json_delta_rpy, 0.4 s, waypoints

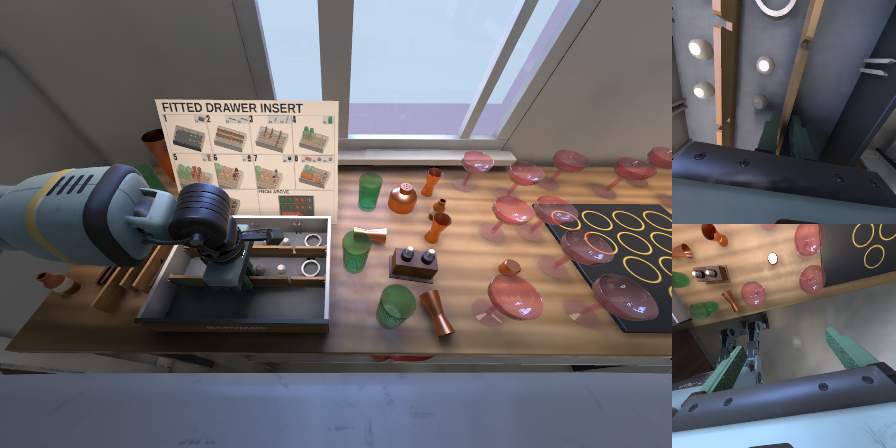R 279 -414 374, 0 0 -100, 0 -100 0, 110. L 396 187 43, 0 0 -100, -100 1 0, 16. Base. Head 0 52. Camera 193 0 492, 62 0 -79, 0 -100 0

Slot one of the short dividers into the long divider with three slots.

{"right": {"position": {"x": -0.2, "y": 0.0, "z": -0.3}}, "left": {"position": {"x": 0.1, "y": 0.5, "z": 15.0}, "rotation": {"roll": -0.2, "pitch": 0.0, "yaw": 0.1}}, "base": {"forward": 0.2, "left": -0.1, "turn_left": 0.0}}
